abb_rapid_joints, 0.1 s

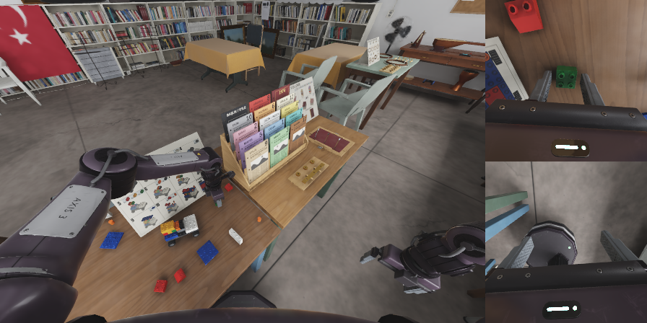R joints 62 109 -95 123 -58 -9 -39, 237 -451 104, -1 0 -100, -63 -77 0, 110. L joints 81 16 -117 62 -60 5 -105, 548 120 24, 0 0 -100, -91 -42 1, 46. Torso joints 766. Base. Head 0 46. Camera 136 -2 718, 70 0 -72, 0 -100 0
T_ROB_R: MoveAbsJ [61.8,108.6,-95.5,123.3,-57.9,-9.3,-39.1], vmax, fine, tool0;
T_ROB_R: g_MoveTo 110.0;
T_ROB_L: MoveAbsJ [80.7,15.5,-116.8,62.5,-59.7,5.1,-104.5], vmax, fine, tool0;
T_ROB_L: g_MoveTo 46.4;
Set_torso [766.0];
Set_base [0.0,0.0,0.0];
Set_head [0.0,45.7];

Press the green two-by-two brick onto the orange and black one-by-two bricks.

T_ROB_L: MoveAbsJ [80.0,15.2,-117.0,61.8,-59.1,4.9,-104.7], vmax, fine, tool0;
Set_base [-0.1,-0.1,0.0];
Set_head [0.1,45.9];
